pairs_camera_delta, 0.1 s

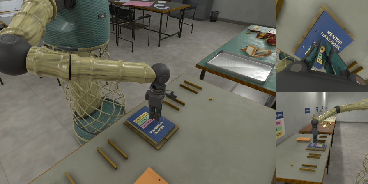R 82 111 780, -1 79 61, -35 57 -74, 14. Base. Camera 653, 0 -79 -61

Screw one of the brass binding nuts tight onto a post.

position x=+40 y=-5 z=+11 rotation rx=-0.3 ry=-6.0 rz=-5.3 grip=-14 | base forward=+0 left=+0 turn_left=+0.0
